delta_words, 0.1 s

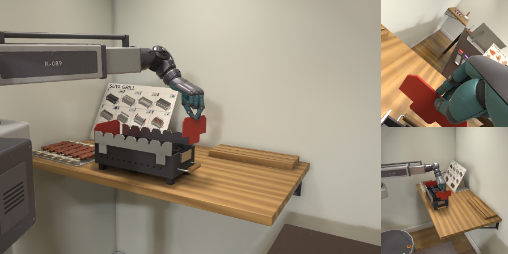R 20 206 1188, 12 99 -5, 90 -14 -42, 0, tips 16 41 121, 23 58 122, 7 54 122, -8 29 64, -17 31 56. Base. Camera 427, 1 20 98, 100 -3 0

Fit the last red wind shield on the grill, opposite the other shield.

R up 1 tipaway 0t500512495i500497499m499491495r500500498l501500501 B500514500
